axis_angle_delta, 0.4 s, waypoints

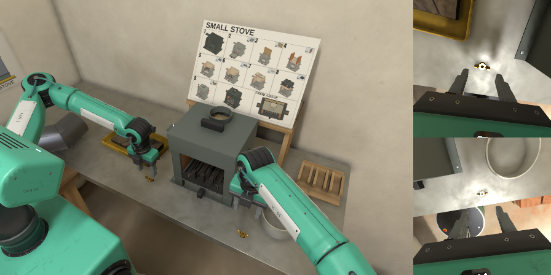R 461 -300 902, 0 0 -100, 8 -100 0, 56. L 474 129 805, -1 1 -100, 9 -100 -1, 56. Camera 38 -425 1581, 63 40 -67, 53 -85 -1

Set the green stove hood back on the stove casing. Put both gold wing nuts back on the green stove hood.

right position: 0.0 0.0 -10.1; rotation: 0.09 -0.07 -0.99 0.9
left position: 0.0 0.0 -0.4; rotation: 0.13 0.13 0.98 0.3
